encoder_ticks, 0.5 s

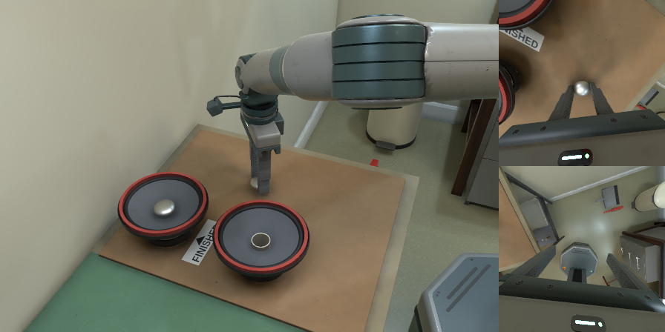R joints 114 12 -84 94 -65 99 -95, 522 31 351, 0 0 -100, 0 -100 0, 128. L joints -53 113 27 99 -80 60 -96, 520 554 28, 0 0 -100, 89 -46 0, 41. Torso joints 653. Base. Camera -43 1068 729, 57 -49 -65, -67 -74 -2
3350,2187,1088,3114,1306,3170,963,128,1445,3329,2350,3177,1138,2732,959,41,653,0,0,2048

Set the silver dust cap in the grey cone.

3350,2186,1088,3115,1305,3169,963,128,1672,3194,2318,3212,1101,2942,905,38,654,0,0,2048
